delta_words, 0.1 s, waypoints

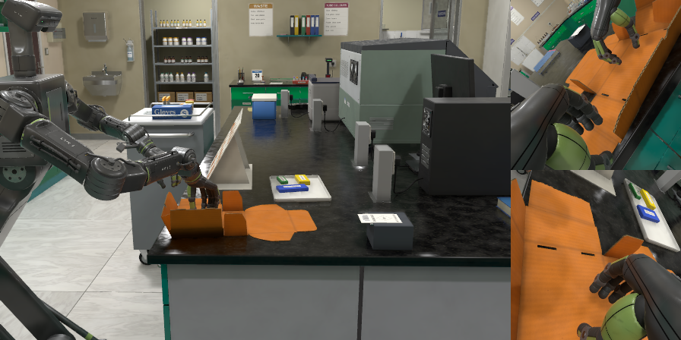R -183 554 1650, -1 100 1, 47 0 88, 41, tips 15 19 124, 21 75 125, 4 75 125, -12 76 122, -27 78 109. L -312 518 1841, 25 96 -9, -83 26 49, 35, tips 15 -22 124, 21 -72 125, 4 -72 125, -12 -73 122, -27 -75 109. Base. Camera 600, 0 25 97, 100 1 0

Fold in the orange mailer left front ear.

R right 1 down 14 away 14 tipaway 1 close 1t500500500i500500500m500501500r500500500l500501500 L left 21 down 4 away 6 tipnear 1 ccw 4 tipright 1 close 1t500500500i500500500m500500499r500500500l500500500 B500500500
